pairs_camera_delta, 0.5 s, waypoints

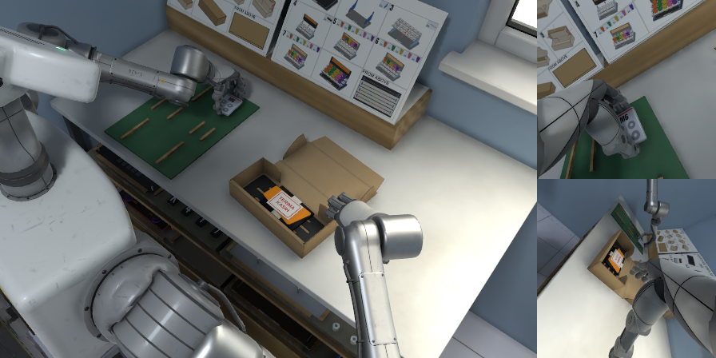R 189 125 1141, 23 42 88, -60 -65 46, 104, tips 7 -26 126, 25 129 124, 7 129 125, -12 129 121. L -109 -220 1517, 6 64 76, -58 65 -49, 68, tips 11 -5 134, 25 -89 136, 7 -90 135, -11 -90 131. Base. Camera 1854, 1 -64 -77

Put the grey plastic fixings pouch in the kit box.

R: position x=+0 y=+0 z=+0 rotation rx=-0.2 ry=+0.1 rz=+0.1 thumb thumb_x=+0 thumb_y=-1 thumb_z=-1 index index_x=+0 index_y=+0 index_z=+0 middle middle_x=+0 middle_y=+0 middle_z=+0 ring ring_x=+0 ring_y=+0 ring_z=+0 | L: position x=+0 y=-7 z=-10 grip=-15 thumb thumb_x=+0 thumb_y=-10 thumb_z=+0 index index_x=+0 index_y=+5 index_z=+0 middle middle_x=+0 middle_y=+4 middle_z=+0 ring ring_x=+0 ring_y=+1 ring_z=+0 | base forward=+0 left=+0 turn_left=+0.0
